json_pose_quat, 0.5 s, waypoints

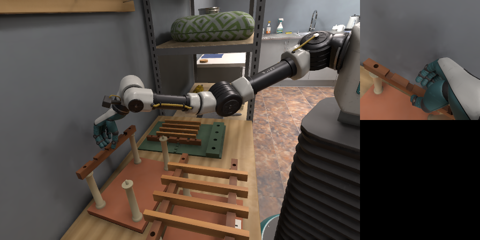R 625 -599 207, 22 13 -97, 49 -87 0, 28, tips 15 25 125, 21 68 125, 4 68 125, -12 69 122, -28 71 109. Base. Camera 794 4 583, -57 -67 -47, -73 68 -9
{"arm": {"position": [0.625, -0.599, 0.207], "rotation": [0.033, -0.960, -0.250, -0.124], "gripper": 0.028, "thumb": [0.015, 0.025, 0.125], "index": [0.021, 0.068, 0.125], "middle": [0.004, 0.068, 0.125], "ring": [-0.012, 0.069, 0.122], "little": [-0.028, 0.071, 0.109]}, "base": [0.000, 0.000, 0.000]}

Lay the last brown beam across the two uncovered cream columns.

{"arm": {"position": [0.579, -0.573, 0.238], "rotation": [0.041, -0.925, -0.362, -0.107], "gripper": 0.026, "index": [0.021, 0.067, 0.125], "middle": [0.004, 0.067, 0.125], "ring": [-0.012, 0.067, 0.122], "little": [-0.027, 0.070, 0.109]}}
